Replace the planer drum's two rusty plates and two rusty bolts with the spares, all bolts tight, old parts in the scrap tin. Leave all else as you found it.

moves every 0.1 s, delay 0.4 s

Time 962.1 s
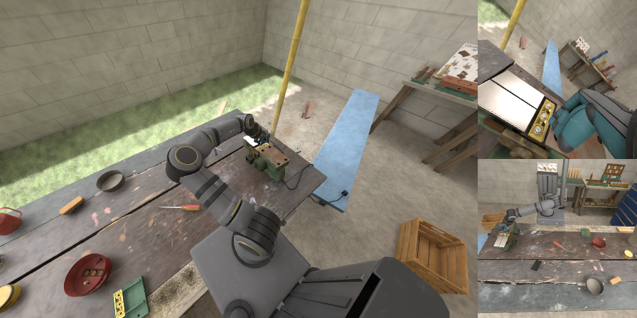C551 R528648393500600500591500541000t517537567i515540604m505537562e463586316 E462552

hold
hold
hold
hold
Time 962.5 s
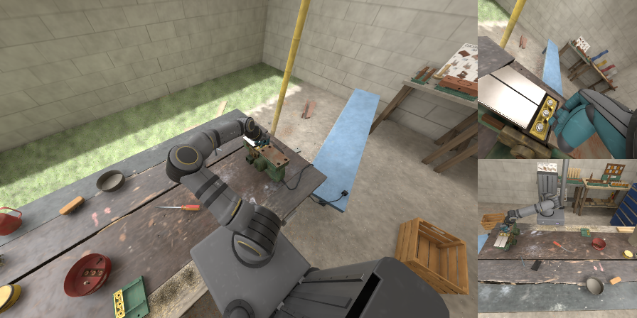C551 R529651393500600500591500541000t517537567i515540604m505537562e463586316 E462552

R500501501
R500502501
R500503501
R500503500
R500503500i499503501
R500500500
hold
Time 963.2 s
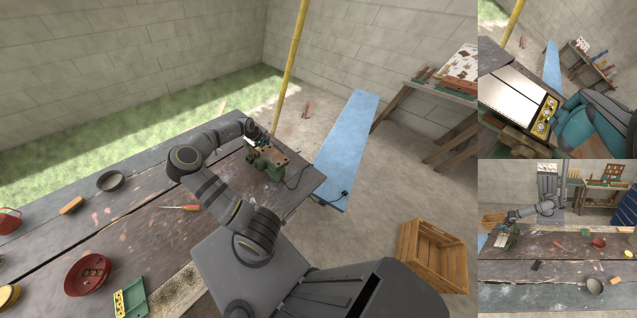C551 R529651393500600500591500541000t517537567i515540604m505537562e463587316 E462552

hold
hold
Ri499503501
hold
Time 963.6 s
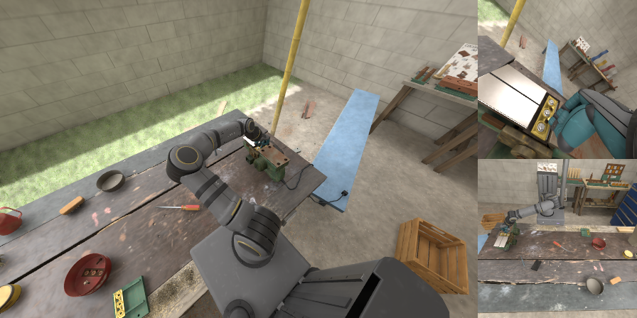C551 R529652393500600500591500541000t517537567i514540604m505537562e463587317 E462552

R500500501
R498500504500500501500
R497499506i500501500
R496500508
R495500509i500497499
R495501509i500499500
R495501509
R495502509i500499500
